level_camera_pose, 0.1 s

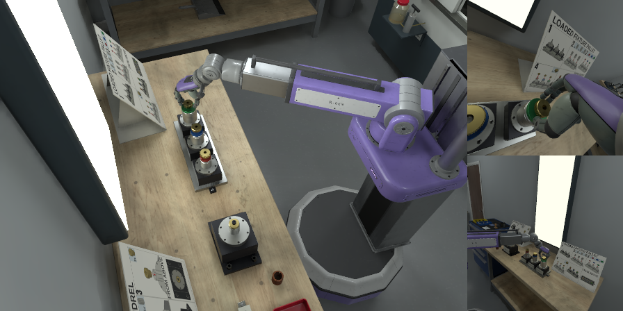R -171 1080 1003, 2 100 1, -94 1 35, 38, tips 16 21 121, 24 74 122, 6 73 123, -8 29 70, -16 30 59. Base. Camera 2092, 0 82 58, 100 0 0
R457770501502600501406501535038t500500500i500500500m500500500r500500500l500500500 B500500500

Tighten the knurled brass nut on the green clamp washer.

R457770501500600500402500481039m500501500r499501504l499501505
